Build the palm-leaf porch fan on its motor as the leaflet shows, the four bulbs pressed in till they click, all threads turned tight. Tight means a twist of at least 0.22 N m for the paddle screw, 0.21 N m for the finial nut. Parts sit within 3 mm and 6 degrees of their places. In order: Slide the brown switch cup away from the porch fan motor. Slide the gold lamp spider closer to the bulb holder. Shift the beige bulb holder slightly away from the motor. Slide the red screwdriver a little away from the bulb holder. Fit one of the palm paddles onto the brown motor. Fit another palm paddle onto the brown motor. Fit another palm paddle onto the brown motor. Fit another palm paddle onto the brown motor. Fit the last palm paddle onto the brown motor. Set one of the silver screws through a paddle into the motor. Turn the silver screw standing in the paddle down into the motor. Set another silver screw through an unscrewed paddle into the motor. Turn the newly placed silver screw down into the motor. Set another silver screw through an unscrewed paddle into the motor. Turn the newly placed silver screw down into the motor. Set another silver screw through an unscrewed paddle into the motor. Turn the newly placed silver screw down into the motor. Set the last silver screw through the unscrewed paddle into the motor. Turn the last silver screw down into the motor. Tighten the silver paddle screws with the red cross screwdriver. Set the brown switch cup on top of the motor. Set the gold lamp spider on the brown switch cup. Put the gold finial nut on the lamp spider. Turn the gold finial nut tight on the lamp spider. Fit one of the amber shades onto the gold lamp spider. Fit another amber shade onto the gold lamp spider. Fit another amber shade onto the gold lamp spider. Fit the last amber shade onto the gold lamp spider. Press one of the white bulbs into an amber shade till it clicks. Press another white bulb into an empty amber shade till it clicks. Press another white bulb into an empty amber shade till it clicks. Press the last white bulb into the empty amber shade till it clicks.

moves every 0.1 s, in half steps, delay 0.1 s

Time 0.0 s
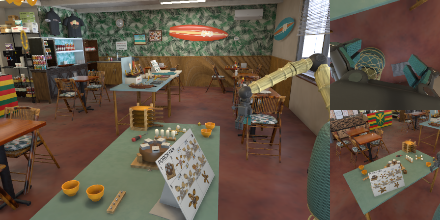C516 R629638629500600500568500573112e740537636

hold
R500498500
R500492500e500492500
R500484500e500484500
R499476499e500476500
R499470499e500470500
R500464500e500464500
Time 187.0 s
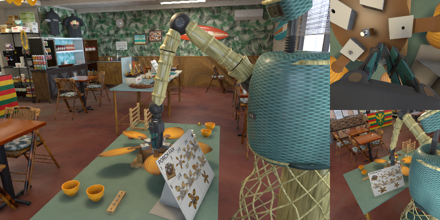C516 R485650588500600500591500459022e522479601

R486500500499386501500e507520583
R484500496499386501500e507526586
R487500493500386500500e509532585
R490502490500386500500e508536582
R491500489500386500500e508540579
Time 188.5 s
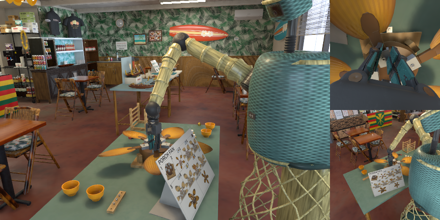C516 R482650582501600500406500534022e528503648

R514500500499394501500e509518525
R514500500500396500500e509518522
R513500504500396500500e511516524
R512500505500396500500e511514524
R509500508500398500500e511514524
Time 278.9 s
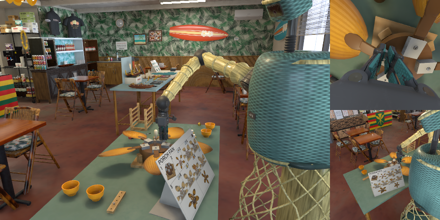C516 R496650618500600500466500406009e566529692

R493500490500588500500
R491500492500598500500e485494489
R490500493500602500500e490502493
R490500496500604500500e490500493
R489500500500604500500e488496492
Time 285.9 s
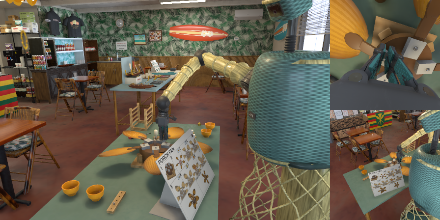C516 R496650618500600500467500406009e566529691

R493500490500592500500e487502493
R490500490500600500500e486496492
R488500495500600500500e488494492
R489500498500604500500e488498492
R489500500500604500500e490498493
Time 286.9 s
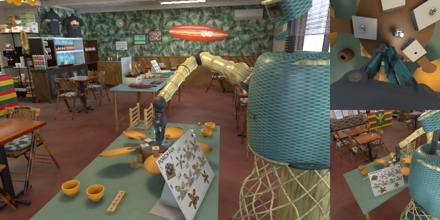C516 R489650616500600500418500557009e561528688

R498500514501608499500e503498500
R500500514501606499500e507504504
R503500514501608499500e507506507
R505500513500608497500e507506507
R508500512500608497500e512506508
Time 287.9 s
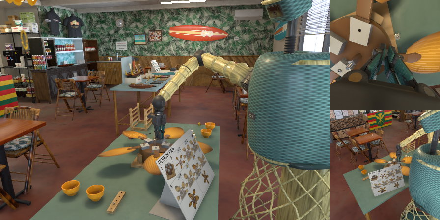C516 R490650623500600500585500553009e566530692

R517500499499602499500e513514509
R517500497499604499500e510512507
R514500494499596499500e509510505
R511500494499576499500e507506504
R508500494499554499500
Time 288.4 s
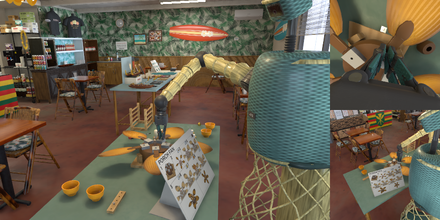C516 R493650623500600500594500466009e569532694

R504500496500528500500
R501500496
hold
hold
R500500497499500501513
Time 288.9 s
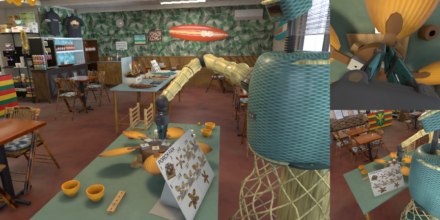C516 R494650623500600500586500449009e569532694

hold
hold
hold
R500502497500492500500
R497502500500470500500
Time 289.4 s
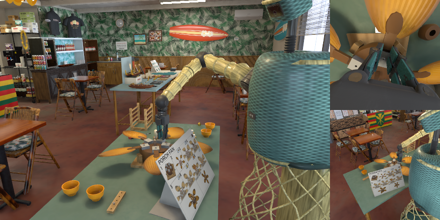C516 R494650623499600500587500450022e570532694

R494502500500444500500e491500495
R490502499500420500500
R487502499500406500500e484496491
R487502499500402500500e484496491
R487502496500400500500e483494489
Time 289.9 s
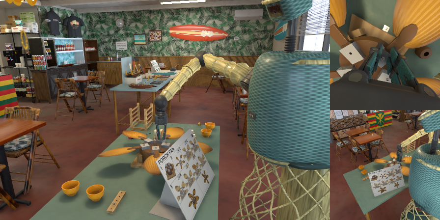C516 R491650623500600499599500513022e567531693

R490502493500398500500e481494488
R490502490500396500500e483492489
R491502489500394500500e483492489
R494502489501394501500e485492489
R497502486499396501500e487494491
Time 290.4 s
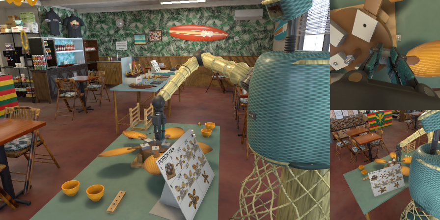C516 R489650621501600500545500589022e563529690

R499502483500396500500e487498493
R501502484500396500500e487498493
R502502486500396500500e491498495
R508502488500396500500e496496496
R511502488500394500500e497498497
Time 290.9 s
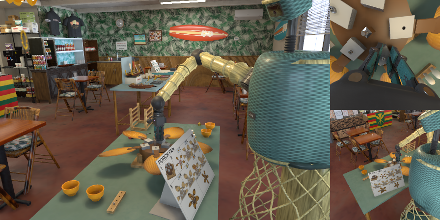C516 R488650617500600500450500587022e561528688

R514502491500394500500
R514502494500396500500e504498501
R514502497500396500500e507502504
R513502498500396500500e507508507
R513502501500396500500e509502505
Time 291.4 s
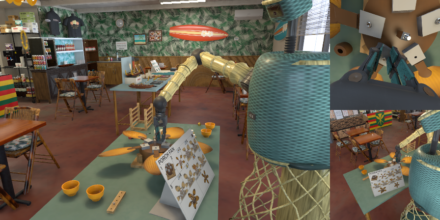C516 R492650615500600500400500506022e562528689

R511502502500396500500e510502507
R512502505500400500500e513508509
R512502508500400500500e513508509
R509502508500402500500e513504509
R506502508500416500500e512504505
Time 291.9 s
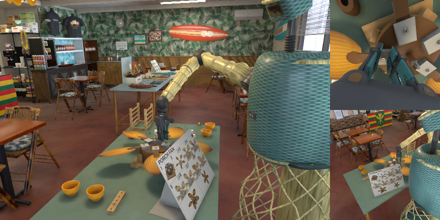C516 R495650617500600500438500422022e565529691

R502502507499434501500
R500502503500460500500
R499502501500486500478
hold
hold
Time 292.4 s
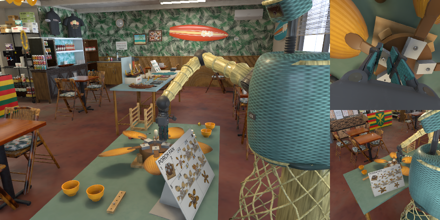C516 R496650618500600500474500403012e567529692

hold
hold
R500500497500520500500
R498500493500544500500
R497500492500568500500e490502496
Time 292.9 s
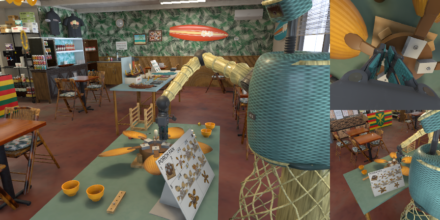C516 R495650618500600500465500406009e566529691

R493500490500588500500e488502495
R491500492500598500500e487498493
R490500493500600500500e488496492
R490500496500602500500e488496492
R489500500500604500500e490498493
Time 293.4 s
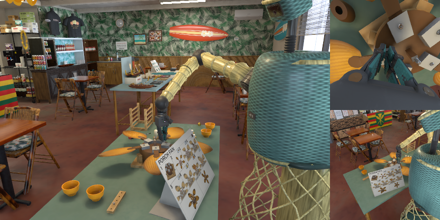C516 R493650616500600500406500465009e563528689

R490500502501606499500e488498495
R490502505501606499500e491498495
R490502507501606499500e494502497
R492500509501606499500e499500499
R495500512501606499500
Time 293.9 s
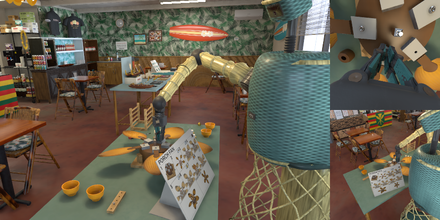C516 R489650616500600500420500559009e561528688

R496500513503606500500e503502503
R499500513503606500500e504504504
R502500513501604499500e506504505
R505500513501604499500e509504505
R508500512501606499500e512506508
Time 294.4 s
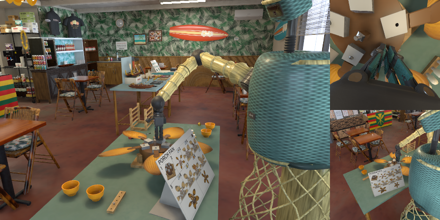C516 R488650620500600500506500600009e562529689

R509500511500606500500
R512500508499604499500
R513500507500600497500e516504509
R514500505500602497500e517508511
R516500504499602499500e516510509
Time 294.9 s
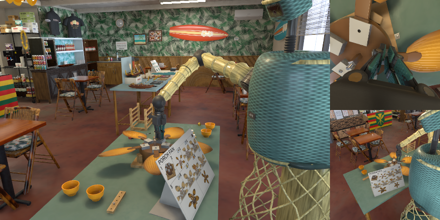C516 R490650623500600500586500551009e567531692

R516500501500600500500e510510507
R515500498501600499500e513506509
R515500495499594499500e509510505
R511500494499580499500e510504507
R508500494499556499500e501506501
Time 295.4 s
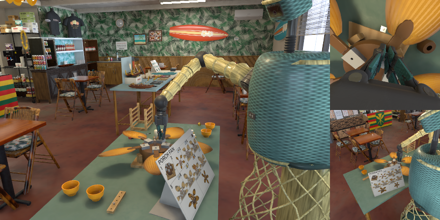C516 R493650623500600500593500463009e569532694

R504500496500530500500e501506501
hold
hold
hold
R501500499500500500513
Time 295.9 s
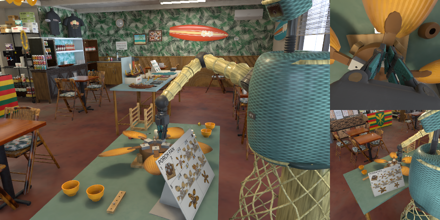C516 R494650623500600500585500447009e570533694

hold
hold
hold
hold
hold
R500478497
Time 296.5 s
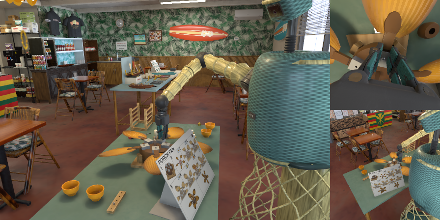C516 R494650622500600500585500447022e570533694

R497452492500496500500
R486432471500480500500
R475430444500464500504
R462448415500454500500e426440445
R454474397500450500500e404444427
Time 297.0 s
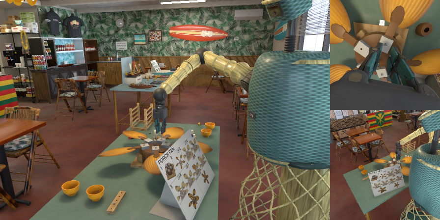C516 R489635612500600500595500468026e563523688

R451494388500452500500e392452413
R452508390499458499500e394466409
R451516391499462499500e398482407
R450522390499462501500e403496407
R449524387499460501500e410502405
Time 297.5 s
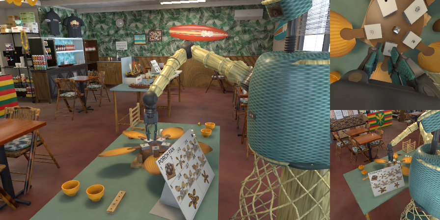C516 R475637582501600500600499508026e534515663

R451524391499460501500e419512408
R452526393499460501500e426518409
R452526393499458501500e430522408
R450526393499458501500e436526407
R450524393499458501500e442532407
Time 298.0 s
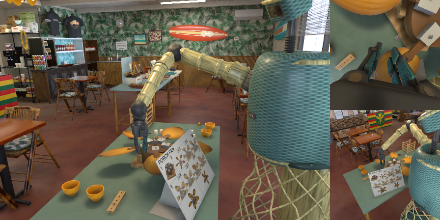C516 R462644552501600501589499545026e514519636

R450524390499458501500e446536406
R451524391499458501500e452540408
R450526393499458501500e457542408
R450526393499458501500e461544404
R450526393499462501500e465548402
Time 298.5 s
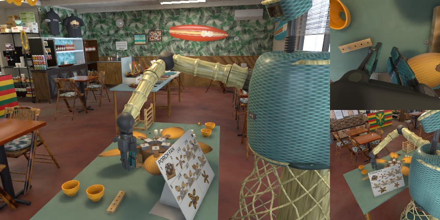C516 R449650522501600500564499577026e500530609

R448530394497466503500e471552405
R450538398497464503500e475560403
R453546404500462503500e481564400
R460558419500468503500e487568411
R471566440500476503500e493566431
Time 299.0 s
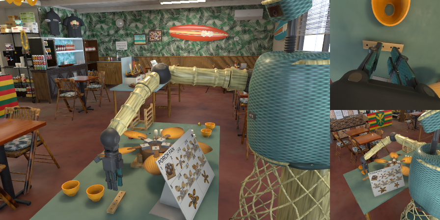C516 R436662495501600500536499593026e494547583

R483556471499486501500e499548463
R493538493e500528486
R496520504e499510501
Re500504503
hold
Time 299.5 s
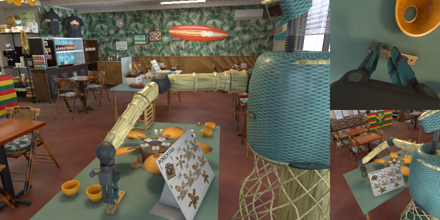C516 R434671491501600500530500595026e494555577

hold
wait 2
R500500503
R500500506
hold
hold
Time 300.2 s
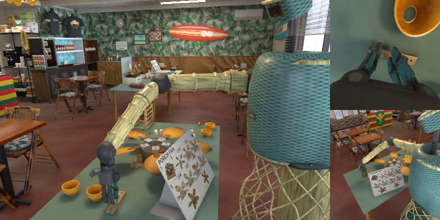C516 R434671492501600500530500595026e494555578

R500500497
hold
R500502497501500501500
R500510497500500503500
R498514496
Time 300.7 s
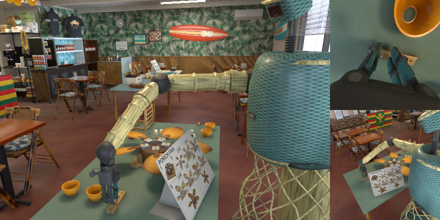C516 R434671492500600500530500595026e494555577

R500514497
R499510499
R500506500
hold
R500500500500500500474
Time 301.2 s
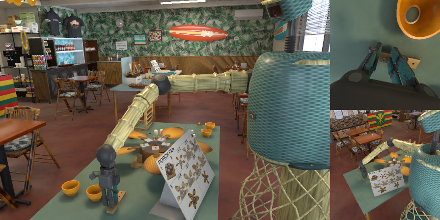C516 R434674491500600500530500595026e494557576

hold
hold
hold
hold
hold
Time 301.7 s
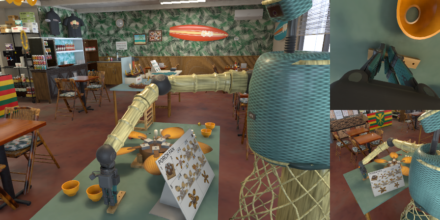C516 R433674491500600500530500595009e494557576

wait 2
R503482500
R503462503501498501500
R506444520501484501500e500466533
R513438539500464500500
R521440571499442499500
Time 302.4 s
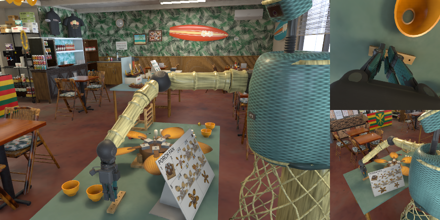C516 R435665494499600501521500598009e494549583

R529446595499426499500e514454608
R535454609501424499500e521462621
R538462615501426499500e527470621
R538470618501422499500e534476622
R539474619501416499500e540486622
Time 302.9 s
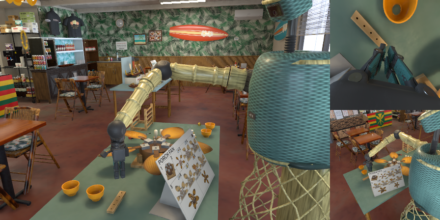C516 R443653521499600499456500590009e501539615

R538474620501412499500e545488619
R537474622501412499500e554486618
R538474620501412499500e558488611
R539474619501412499500e563490608
R538472618501412499500e569494605
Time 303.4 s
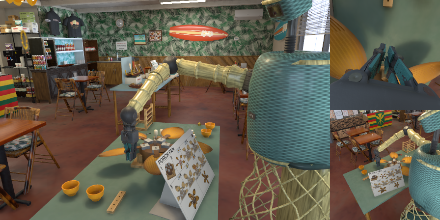C516 R453646554499600499404499529009e516535647

R538474618501412499500e573500601
R538474618500412500500e580504599
R539474619501414499500e585504596
R539474619501418499500e588504588
R538478618503422500500e591510582
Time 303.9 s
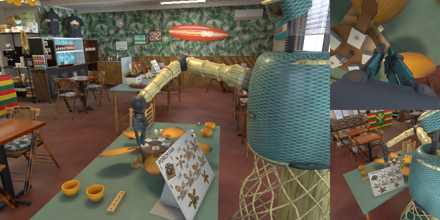C516 R464638586500600499413500450009e538536674

R536486613501422501500e590520576
R535498609501422499500e586522566
R529520590501430499500e567524549
R521538566501444499500e541528530
R511542535503468500500
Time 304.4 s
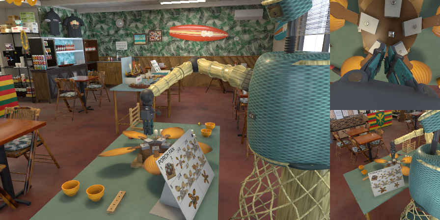C516 R473639613500600499465499406009e558542689

R505536513501488501500
R501520501
R501506499500500500500
hold
hold
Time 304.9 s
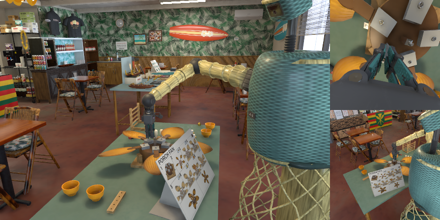C516 R474645617501600500475500403009e558544690

R500498497
hold
R500498494
hold
R501498496
hold
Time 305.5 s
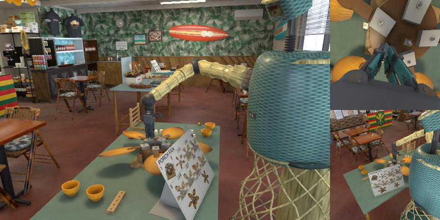C516 R474645616501600500475500403009e558543689

hold
R501506501
R502512504
R502516504
R500516500500500503500
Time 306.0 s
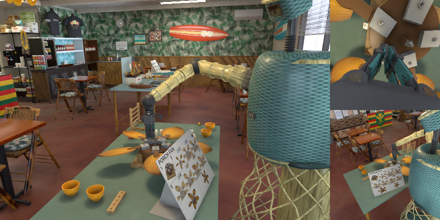C516 R474647617500600500475500403009e558544689

R500520500
R500524500
R501526501
R503524500
hold
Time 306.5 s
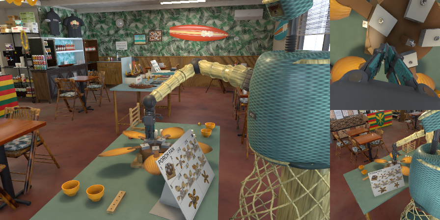C516 R473647617497600500474499403009e558544690

hold
R506512500
R506502500
R506494500
R504488501
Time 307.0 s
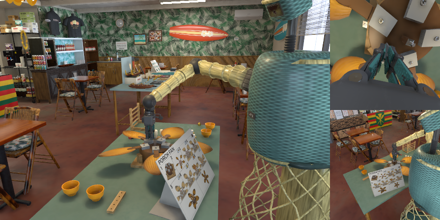C516 R474647617499600500475500403009e558544690

R501486501
hold
hold
R500500497
R500500497
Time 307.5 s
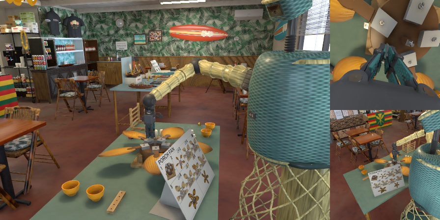C516 R474646617500600500475500403009e559543690

R500504497
R499508499501500499500
R499510499
R500510497
hold
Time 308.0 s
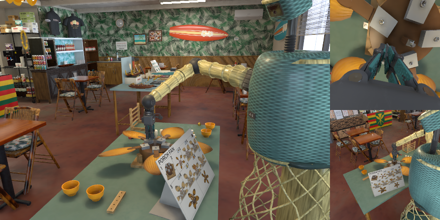C516 R474647617500600501475501403009e557543689

hold
R501496499e504510504
R501488499e509504505
hold
R501494499
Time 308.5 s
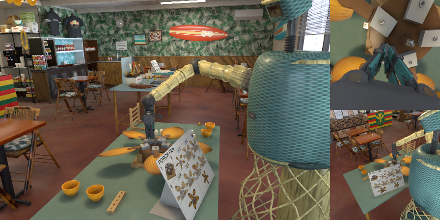C516 R474646617500600500475500403009e558544690

hold
hold
hold
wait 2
R501500501
hold
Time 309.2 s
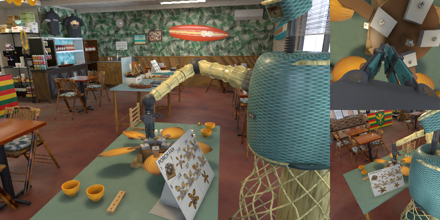C516 R474646617500600500475500403009e558544690

hold
hold
R500506497
R498512496499500501500
R499510499
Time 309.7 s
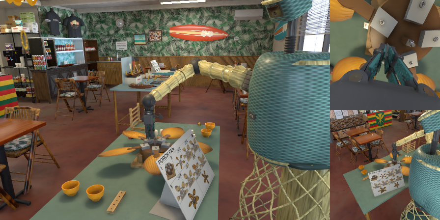C516 R474647617500600500475500403009e558544689

hold
hold
R500494500
R500486500
hold
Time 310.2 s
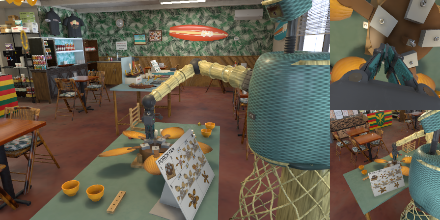C516 R474646617500600500475499403009e558544690

hold
R501498499
hold
R501500499
R503504497
